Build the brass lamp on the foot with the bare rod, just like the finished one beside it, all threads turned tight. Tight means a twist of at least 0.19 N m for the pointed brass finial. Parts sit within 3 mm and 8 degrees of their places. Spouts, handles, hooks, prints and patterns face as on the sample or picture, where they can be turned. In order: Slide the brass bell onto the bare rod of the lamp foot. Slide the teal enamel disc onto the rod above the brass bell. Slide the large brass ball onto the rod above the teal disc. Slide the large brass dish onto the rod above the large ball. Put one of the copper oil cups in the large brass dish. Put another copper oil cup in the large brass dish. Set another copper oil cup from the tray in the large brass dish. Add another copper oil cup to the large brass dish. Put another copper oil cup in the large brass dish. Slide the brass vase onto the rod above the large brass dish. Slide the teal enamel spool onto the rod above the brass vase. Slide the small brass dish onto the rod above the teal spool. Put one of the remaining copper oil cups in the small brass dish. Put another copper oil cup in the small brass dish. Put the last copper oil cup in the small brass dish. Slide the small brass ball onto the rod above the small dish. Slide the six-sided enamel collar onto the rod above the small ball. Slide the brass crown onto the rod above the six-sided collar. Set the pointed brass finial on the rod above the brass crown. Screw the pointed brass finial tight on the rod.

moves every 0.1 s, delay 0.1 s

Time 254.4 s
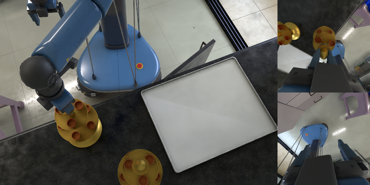C569 R409719410500600500400500491094e403678487 L441691313501600500433500574027e476631384

L498499498500555501500
L498499498500555501500
L498499499500555501500
L498499499500555500500
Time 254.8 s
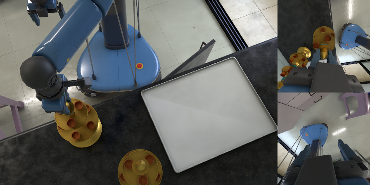C569 R409719410500600500400500491094e403678487 L442691312501600500509500600027e476631384

L498499499500555500500
L498499500501555500500
L498499500501555500500
L498499500500555500500
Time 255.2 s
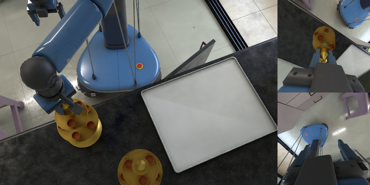C569 R409719409500600500400500491094e403678487 L441691312500600500579500561027e476631384

L499499501500555500500
L499499501500551500500
L499499501500532500500
L500499501500512500500
